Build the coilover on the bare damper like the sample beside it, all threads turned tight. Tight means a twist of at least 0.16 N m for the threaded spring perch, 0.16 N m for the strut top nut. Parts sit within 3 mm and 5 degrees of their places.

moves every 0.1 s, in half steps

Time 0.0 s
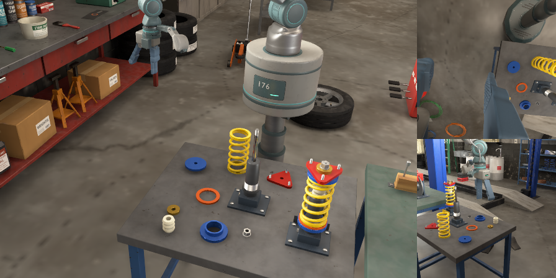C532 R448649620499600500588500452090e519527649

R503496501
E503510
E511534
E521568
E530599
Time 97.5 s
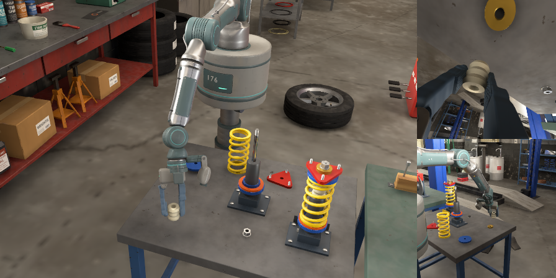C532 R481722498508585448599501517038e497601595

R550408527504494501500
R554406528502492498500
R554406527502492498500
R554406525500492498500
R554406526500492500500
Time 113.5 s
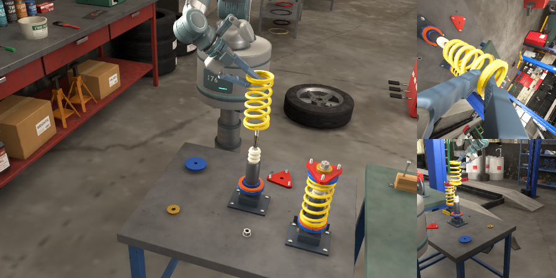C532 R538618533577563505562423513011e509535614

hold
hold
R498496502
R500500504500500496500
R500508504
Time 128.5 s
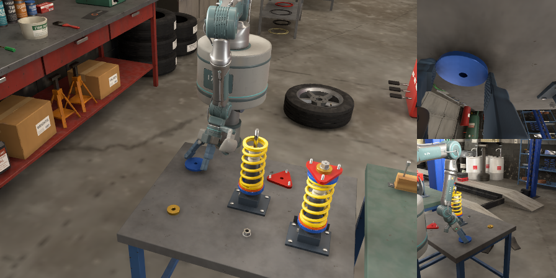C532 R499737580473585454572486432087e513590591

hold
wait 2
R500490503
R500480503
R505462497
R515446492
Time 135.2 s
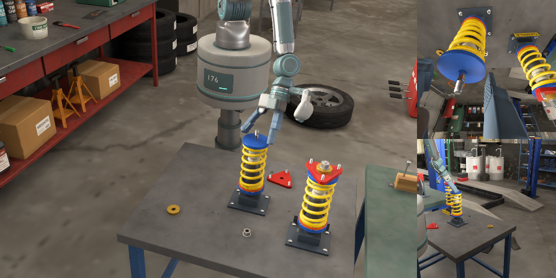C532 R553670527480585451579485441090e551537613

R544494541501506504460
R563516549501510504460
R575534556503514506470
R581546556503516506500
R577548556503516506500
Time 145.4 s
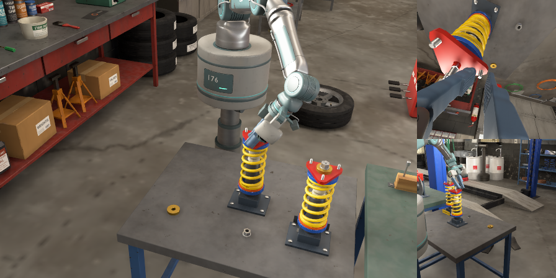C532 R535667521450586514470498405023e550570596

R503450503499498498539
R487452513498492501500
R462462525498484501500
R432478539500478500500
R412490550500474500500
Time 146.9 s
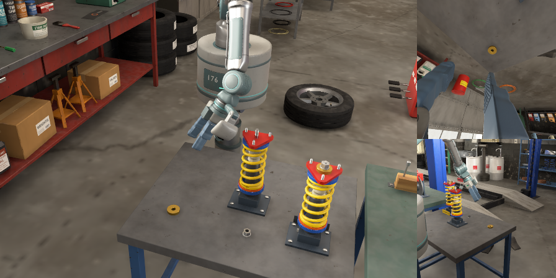C532 R491683531451585482530497405062e526552601

R470598468496474499500
R470598466496474499500
R470598466498476499500
R469598466497476501500
R472594467496476500500
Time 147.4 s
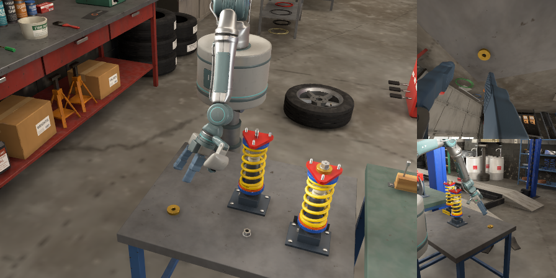C532 R483710522457585470552497414062e518575593

R473586471497478498500
R479564477498484499500
R486538485497490501500
R493514493
R498502499497498500500
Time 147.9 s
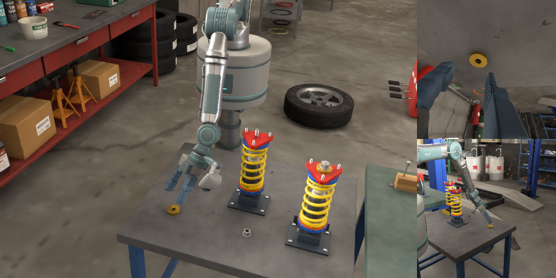C532 R478726517461585464562495422062e512591591

hold
hold
R497504500
R494514498
R491526496
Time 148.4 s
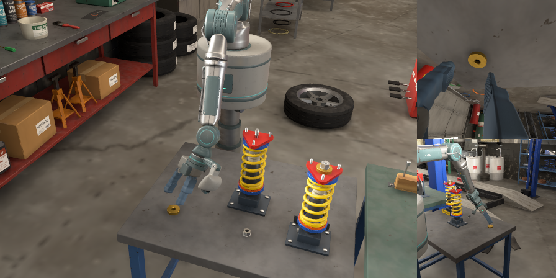C532 R478728516462585464562495422062e512593591

R490532493
R492536494
R492532497
R496524499
R497514500
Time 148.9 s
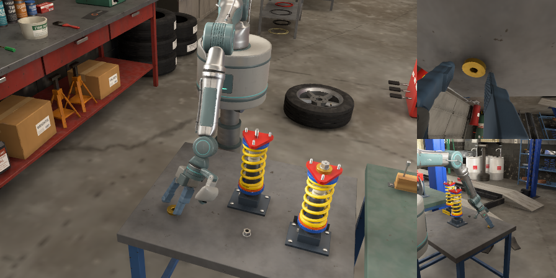C532 R476737514461585464562495422062e511604591

R496504505
R494498508498500499476
R496496509
hold
R499496504
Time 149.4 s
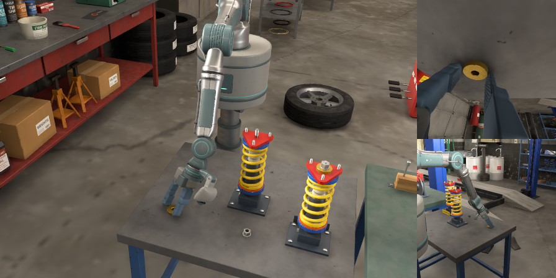C532 R475738514462585463562494422044e510605591

hold
hold
hold
R499496504500500500490
hold
hold
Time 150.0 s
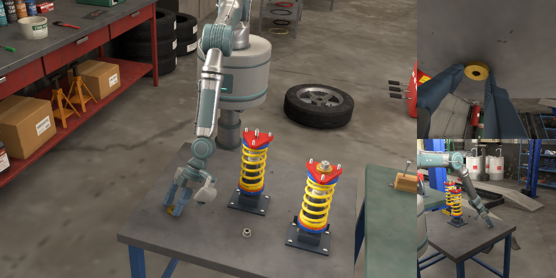C532 R475738514462585463562494422044e510605591

hold
hold
R501494506
R502494507
hold
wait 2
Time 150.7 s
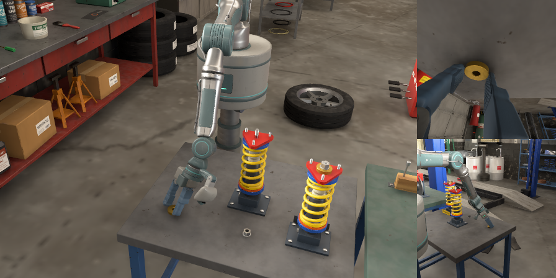C532 R475738514462585463562494422044e510604591

R499488504
R499476504
R504454505499498502500
R511434508500496503500
R520412510502492501500
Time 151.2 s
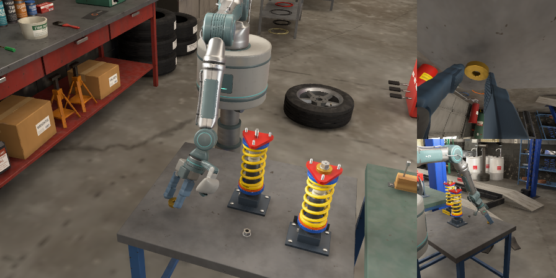C532 R477727515462584462564495424044e511595591

R525400514503490500500
R526394516503488500500
R527392515503486500500
R529392513501486501500
R529392513500486500500
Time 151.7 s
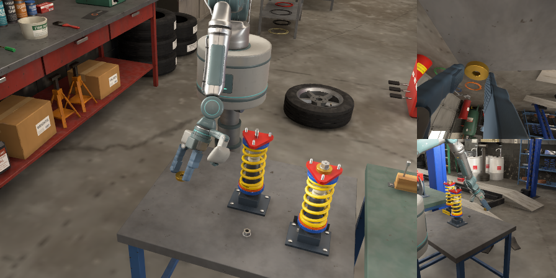C532 R484699517466585459573496432044e514567595

R530392513499486501500
R529392514499486501500
R530392513499486501500
R530394514498486501500
R537402514497486503500
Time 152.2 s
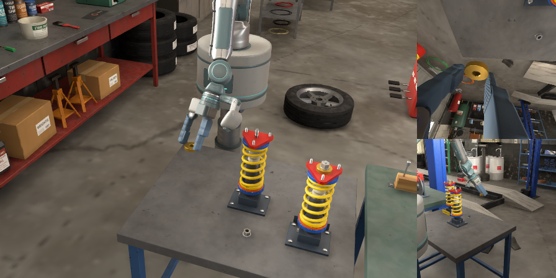C532 R493670519471583453582496443044e519543607

R549414515496486501500
R570436519499488498500
R587458521502488499500
R600472521502488499500
R604476523503488498500
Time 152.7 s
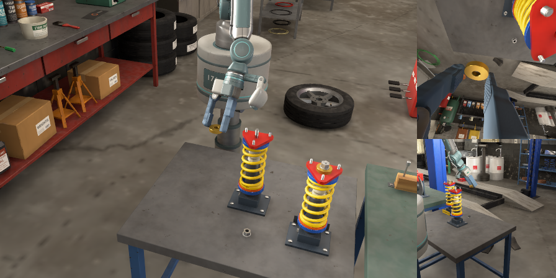C532 R515657524477583450588496453044e529530616

R605478524503488498500
R605478523503488496500
R602482525501488497500
R596484521501490497500
R575496517502492499500
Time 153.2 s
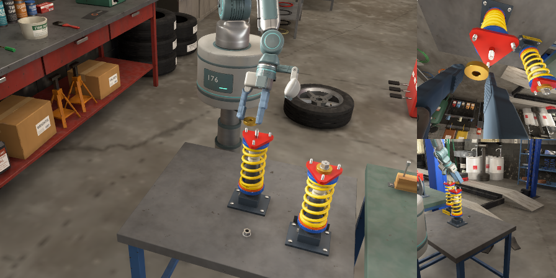C532 R543652529483584449592495461044e541525622

R550508512502494499500
R523514507
R504512505
R500506504
hold
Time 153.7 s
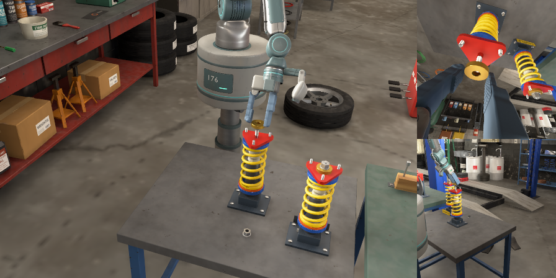C532 R547656529485585449593495463044e545527621

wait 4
R497498503
hold
R497498503
hold
hold
R499500503
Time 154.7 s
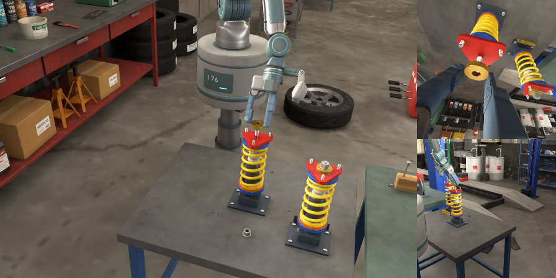C532 R547656529485585449593495463044e545527621

R500504504
R500510504
R500514504
R498518505
R498520505
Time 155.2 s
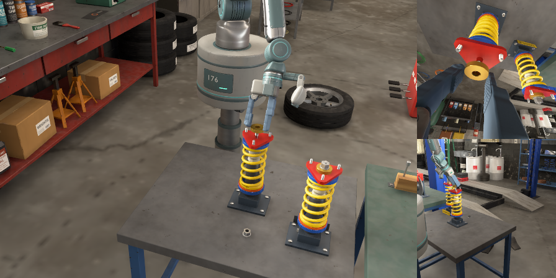C532 R547660530485585449593495463044e545529619

R500522504
R500520504
R500520504
R499516503
R499512503
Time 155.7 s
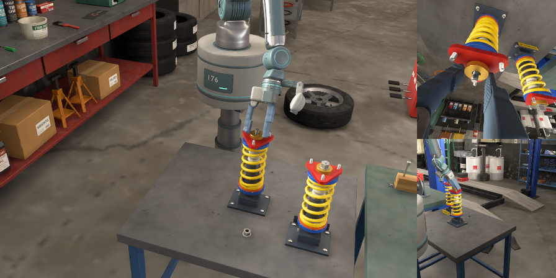C532 R547666529485585449593495463044e546533615

R498506505
hold
R500498504
R499498503
hold
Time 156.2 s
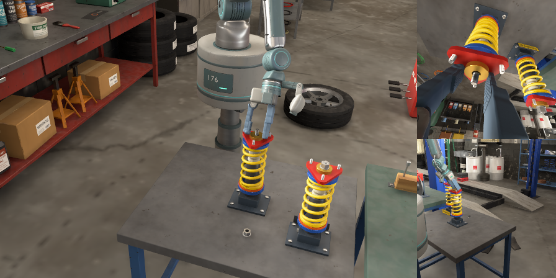C532 R547667530485585450593495463044e546533615

R499498503500500500510
R499498503500498500509
hold
R499496503
hold
hold
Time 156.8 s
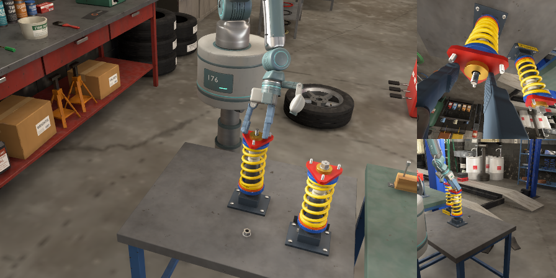C532 R547667530485585450593495464053e546533615

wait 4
R502496504
R503490503
R506482504
R500466511497500499500
R489448520497500499485
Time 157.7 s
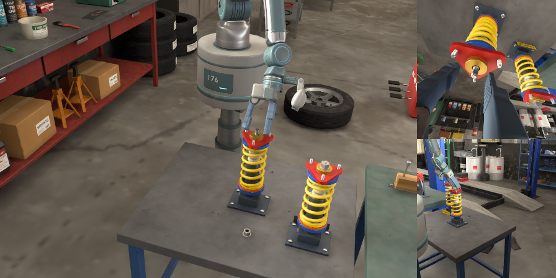C532 R548662530485585449593494464053e546531617

R468434531498500494500
R448430537497500493500
R434428538494498492500
R427430537494498492500
R424430537495498494500
